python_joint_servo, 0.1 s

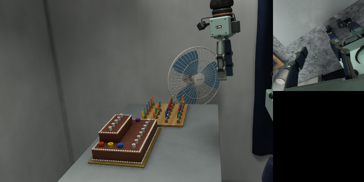R joints -56 -12 -21 120 2 71 51, 274 182 332, -6 8 -100, -28 -96 -6, 75. Torso joints 441. Base. Camera 302 1108 539, 29 -92 -27, -96 -28 -8
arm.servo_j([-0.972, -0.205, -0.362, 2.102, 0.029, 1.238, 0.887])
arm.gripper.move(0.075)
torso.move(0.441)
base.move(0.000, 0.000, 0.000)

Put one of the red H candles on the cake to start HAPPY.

arm.servo_j([-0.883, -0.197, -0.464, 2.134, 0.045, 1.203, 0.822])
arm.gripper.move(0.035)
